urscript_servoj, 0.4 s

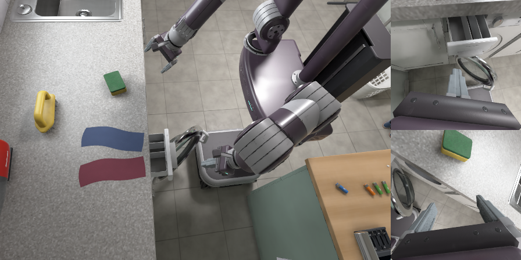R joints -4 -14 77 81 118 -13 18, 473 -206 997, 48 -17 -86, 57 -68 46, 94. L joints 30 38 35 138 -27 -64 151, 320 231 905, 59 -14 -80, -30 -95 -6, 0. Torso joints 772. Camera 480 444 1717, -16 -40 -90, -98 14 11
servoj([-0.0674, -0.2364, 1.3416, 1.4216, 2.0641, -0.2312, 0.3214]) # right
rq_move(0) # right
servoj([0.5204, 0.6698, 0.6190, 2.4104, -0.4777, -1.1164, 2.6272]) # left
rq_move(255) # left
set_torso([0.772])

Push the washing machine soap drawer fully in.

servoj([-0.2897, -0.2416, 1.4787, 1.3741, 1.6882, -0.4865, 0.6555]) # right
servoj([0.1141, 0.6833, 0.6256, 2.3690, -0.1993, -1.1638, 2.6639]) # left
set_torso([0.776])
